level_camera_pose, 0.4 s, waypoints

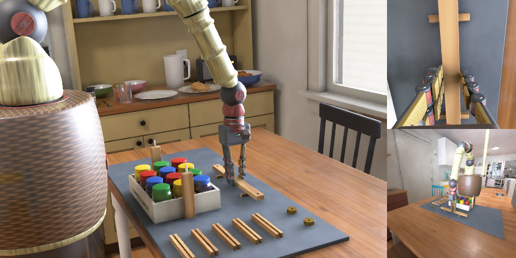R 99 567 1442, -1 100 0, 93 1 38, 25. Camera 608, -2 26 96, 100 7 0
R525642611499600500593501538025

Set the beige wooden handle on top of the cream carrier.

R525601610499600500593501538014
